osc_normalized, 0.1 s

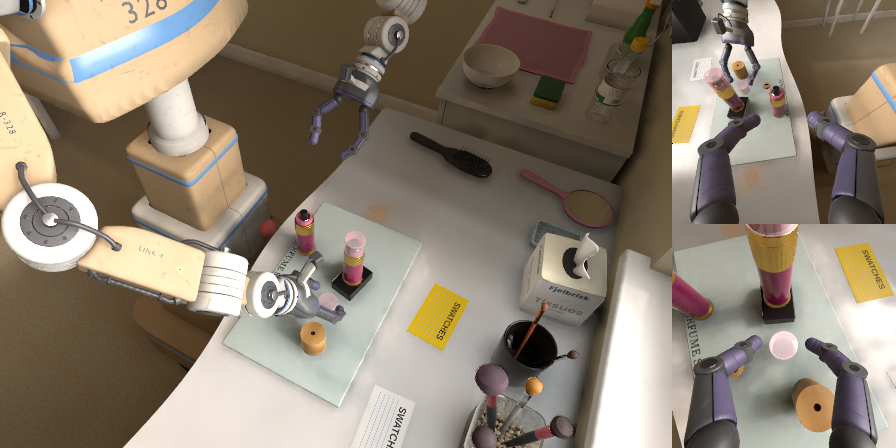R 464 -166 60, 21 58 -79, 94 -35 0, 50, tips 0 -34 146, 0 33 147. L 350 60 212, -9 -78 -61, -99 11 1, 55, tips 0 36 146, 0 -36 146. Base. Camera 671 -538 839, -28 54 -79, 88 47 1

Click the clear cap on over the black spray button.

[0.000, 0.004, -0.039, 0.000, 0.000, 0.000, 0.27, 0.000, 0.023, 0.003, 0.000, -0.024, 0.002, 0.000, 0.000, 0.000, 0.000, 0.000, 0.000, 0.12, 0.000, 0.000, 0.000, 0.000, 0.000, 0.000, 0.000, 0.000, 0.000]
